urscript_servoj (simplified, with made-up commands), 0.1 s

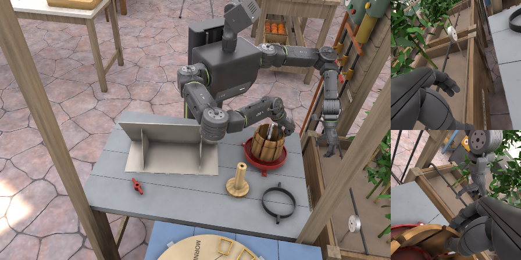R joints 93 18 -97 118 64 -56 45, 390 100 907, 0 -2 -100, 46 89 -2, 7, tips 12 29 105, 20 49 105, 7 49 105, -8 36 47, -19 36 43. L joints 82 70 -100 111 66 -41 47, 506 257 827, -8 -20 -98, -99 16 5, 53, tips 13 -6 104, 20 -70 105, 6 -73 105, -8 -34 56, -18 -33 50. Torso joints 648. Base. Camera 996 -753 1837, -61 39 -69, 51 86 3
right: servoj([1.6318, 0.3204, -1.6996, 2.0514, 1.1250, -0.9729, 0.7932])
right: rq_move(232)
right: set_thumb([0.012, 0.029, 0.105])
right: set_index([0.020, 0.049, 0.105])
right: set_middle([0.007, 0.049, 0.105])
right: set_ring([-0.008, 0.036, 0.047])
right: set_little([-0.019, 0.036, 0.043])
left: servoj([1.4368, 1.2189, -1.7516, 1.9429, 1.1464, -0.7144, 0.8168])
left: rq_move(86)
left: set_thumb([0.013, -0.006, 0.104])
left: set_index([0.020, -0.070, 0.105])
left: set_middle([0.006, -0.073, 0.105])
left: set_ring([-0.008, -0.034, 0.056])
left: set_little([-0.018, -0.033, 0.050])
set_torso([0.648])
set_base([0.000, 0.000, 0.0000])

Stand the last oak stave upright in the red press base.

right: servoj([1.6958, 0.3252, -1.6415, 2.0544, 1.2291, -1.0086, 0.7666])
right: rq_move(206)
right: set_thumb([0.012, 0.023, 0.105])
right: set_index([0.020, 0.055, 0.105])
right: set_middle([0.007, 0.054, 0.105])
right: set_ring([-0.008, 0.035, 0.048])
right: set_little([-0.019, 0.035, 0.044])
left: servoj([1.4501, 1.0679, -1.7340, 1.9375, 1.0967, -0.8938, 1.0990])
left: rq_move(149)
left: set_thumb([0.013, -0.017, 0.104])
left: set_index([0.020, -0.059, 0.105])
left: set_middle([0.006, -0.061, 0.105])
left: set_little([-0.017, -0.033, 0.050])
set_base([0.000, 0.000, 0.0001])
